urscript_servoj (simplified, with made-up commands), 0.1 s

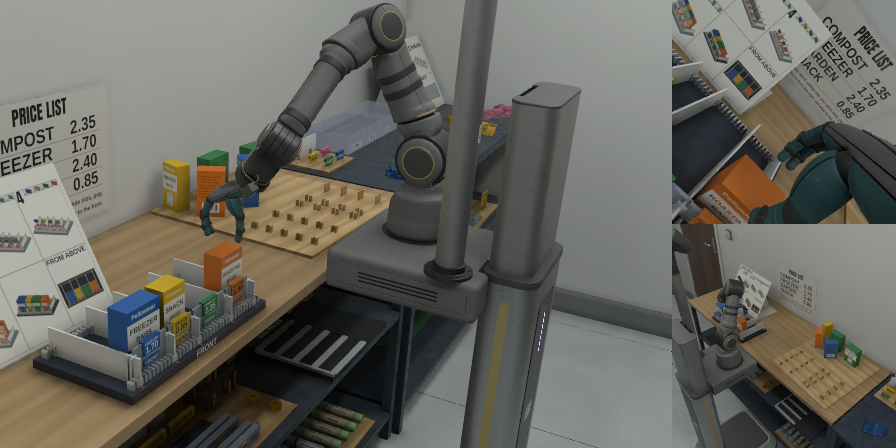R joints -3 22 62 122 -72 54 110, 333 301 173, 0 -1 -100, 100 0 0, 51, tips 13 7 104, 18 71 105, 4 71 105. Torso joints 579. Base. Camera -460 1488 757, 40 -84 -36, -89 -45 6
servoj([-0.0592, 0.3837, 1.0784, 2.1291, -1.2646, 0.9453, 1.9177])
rq_move(93)
set_thumb([0.013, 0.007, 0.104])
set_index([0.018, 0.071, 0.105])
set_middle([0.004, 0.071, 0.105])
set_torso([0.579])
set_base([0.000, 0.000, 0.0000])

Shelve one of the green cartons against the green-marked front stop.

servoj([-0.0506, 0.3754, 1.0822, 2.1355, -1.2609, 0.9376, 1.9163])
rq_move(92)
set_base([0.000, -0.008, 0.0001])
